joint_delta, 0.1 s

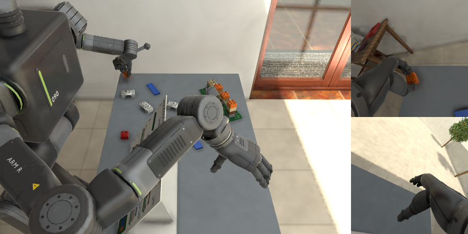R joints 86 37 -80 95 -124 78 -121, 566 -145 1095, 0 0 -100, 100 0 0, 96, tips 15 -12 123, 21 106 124, 4 106 125, -13 107 122, -28 104 102. L joints -49 38 34 104 19 -93 122, 40 620 800, 0 1 -100, 70 -72 -1, 26, tips 15 -26 124, 23 -66 125, 6 -66 125, -10 -42 57, -22 -41 52. Torso joints 382. Base. Camera 478 -599 1688, -11 72 -69, 99 15 0

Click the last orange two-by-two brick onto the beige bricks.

R500500500499500500500500t500500500 L502542492538508495454485t503472490i498515496m500514495r500499499l500500499 B500500500
